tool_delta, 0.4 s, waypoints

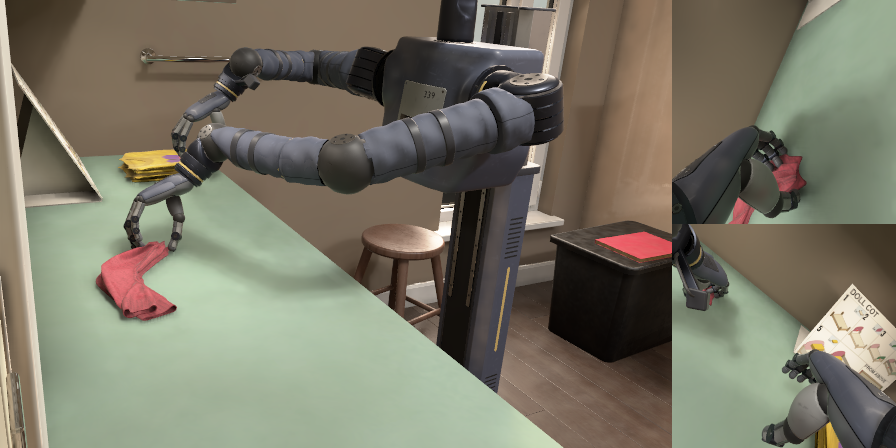R -282 355 1463, 0 100 1, -90 0 -43, 78, tips 15 0 125, 21 93 125, 4 93 126, -13 94 122, -28 95 107. L -311 460 1145, 1 94 -34, 99 3 11, 45, tips 14 -15 124, 20 -84 125, 4 -68 125, -12 -69 122, -28 -69 109. Base. Camera 639, 2 33 94, 100 -6 0

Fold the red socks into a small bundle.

R500500500500500500499t500500500i500500500m500500500r500500500l500500500 L500500502500500500478t501493500i500505500m500508500r500510500l500508500 B500500500
